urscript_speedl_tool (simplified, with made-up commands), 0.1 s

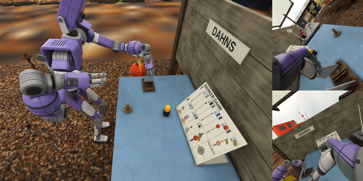R -199 369 475, 24 47 85, 96 0 -27, 96, tips 15 -12 123, 21 106 124, 4 106 125, -13 107 122. L 111 711 901, 28 96 -6, -2 7 100, 0, tips 15 -39 124, 24 -52 125, 5 -51 125, -10 -42 56. Base. Camera 1658, -1 71 71, 100 2 0

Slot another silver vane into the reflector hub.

right: speedl(in_tool([0.000, 0.000, 0.000, 0.00, 0.00, 0.00]), a=5)
right: rq_move(0)
right: set_thumb([0.000, 0.000, 0.000])
right: set_index([0.000, 0.000, 0.000])
right: set_middle([0.000, 0.000, 0.000])
right: set_ring([0.000, 0.000, 0.000])
left: speedl(in_tool([-0.023, -0.024, -0.180, -0.13, -0.10, -0.59]), a=5)
left: rq_move(254)
left: set_thumb([0.000, 0.000, 0.000])
left: set_index([0.000, 0.000, 0.000])
left: set_middle([0.000, 0.000, 0.000])
left: set_ring([0.000, 0.000, 0.000])
set_base([0.000, 0.000, 0.00])
